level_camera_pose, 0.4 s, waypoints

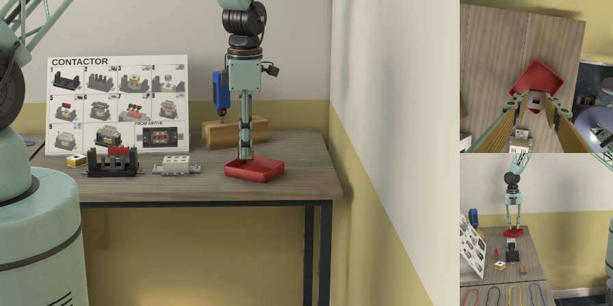R 32 559 1752, 0 100 0, -2 0 -100, 39. Base. Camera 637, -1 31 95, 100 2 0
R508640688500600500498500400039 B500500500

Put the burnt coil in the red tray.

R510646689500600500498500400027
